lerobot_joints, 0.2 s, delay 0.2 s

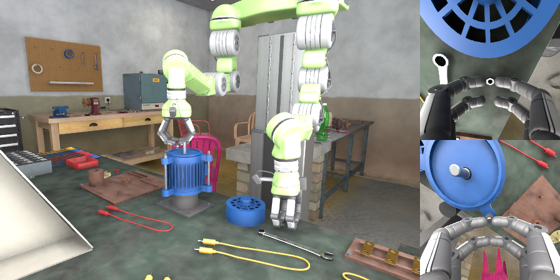R joints -18 -15 87 34 121 143 -170, 477 -82 175, -6 -6 -100, 65 -76 1, 7, tips 18 -12 131, 18 11 130, -18 5 130, -18 -6 131. L joints 12 -18 46 67 34 -117 39, 434 296 4, -2 8 -100, -98 -22 0, 14, tips 19 15 130, 18 -15 130, -18 -15 131, -18 15 130. Torso joints 809. Base. Camera 1076 573 356, -75 -64 -18, -65 76 1
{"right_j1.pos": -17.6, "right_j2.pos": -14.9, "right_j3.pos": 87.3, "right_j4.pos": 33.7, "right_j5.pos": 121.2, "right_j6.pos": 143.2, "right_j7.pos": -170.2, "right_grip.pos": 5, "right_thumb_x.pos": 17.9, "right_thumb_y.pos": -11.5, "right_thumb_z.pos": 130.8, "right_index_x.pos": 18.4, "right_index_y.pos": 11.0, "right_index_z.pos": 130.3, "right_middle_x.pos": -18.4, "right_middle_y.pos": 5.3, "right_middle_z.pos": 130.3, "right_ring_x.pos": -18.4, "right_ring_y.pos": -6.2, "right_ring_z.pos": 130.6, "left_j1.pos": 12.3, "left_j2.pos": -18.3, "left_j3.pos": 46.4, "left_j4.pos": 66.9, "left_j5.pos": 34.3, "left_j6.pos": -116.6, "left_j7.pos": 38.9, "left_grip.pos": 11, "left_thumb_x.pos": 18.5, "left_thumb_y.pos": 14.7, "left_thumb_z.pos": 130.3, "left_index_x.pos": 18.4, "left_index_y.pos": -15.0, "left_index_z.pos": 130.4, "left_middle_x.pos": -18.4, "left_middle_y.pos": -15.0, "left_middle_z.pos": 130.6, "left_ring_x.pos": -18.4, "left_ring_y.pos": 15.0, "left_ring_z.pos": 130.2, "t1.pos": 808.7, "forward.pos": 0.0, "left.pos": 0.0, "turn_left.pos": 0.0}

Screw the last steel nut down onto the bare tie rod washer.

{"right_j1.pos": -17.3, "right_j2.pos": -13.8, "right_j3.pos": 84.4, "right_j4.pos": 36.5, "right_j5.pos": 120.1, "right_j6.pos": 146.7, "right_j7.pos": -156.3, "right_grip.pos": 0, "right_thumb_x.pos": 18.9, "right_thumb_y.pos": -2.6, "right_thumb_z.pos": 125.8, "right_index_x.pos": 18.4, "right_index_y.pos": -1.6, "right_index_z.pos": 123.3, "right_middle_x.pos": -18.4, "right_middle_y.pos": -7.2, "right_middle_z.pos": 122.9, "right_ring_x.pos": -18.4, "right_ring_y.pos": 6.3, "right_ring_z.pos": 123.1, "left_j1.pos": 12.3, "left_j2.pos": -18.2, "left_j3.pos": 46.4, "left_j4.pos": 66.8, "left_j5.pos": 34.3, "left_j6.pos": -116.6, "left_j7.pos": 38.9, "left_grip.pos": 11, "left_thumb_x.pos": 18.5, "left_thumb_y.pos": 15.2, "left_thumb_z.pos": 130.6, "left_index_x.pos": 18.4, "left_index_y.pos": -15.2, "left_index_z.pos": 130.5, "left_middle_x.pos": -18.4, "left_middle_y.pos": -14.9, "left_middle_z.pos": 130.6, "left_ring_x.pos": -18.4, "left_ring_y.pos": 15.2, "left_ring_z.pos": 130.3, "t1.pos": 808.5, "forward.pos": 0.1, "left.pos": 0.1, "turn_left.pos": 0.0}
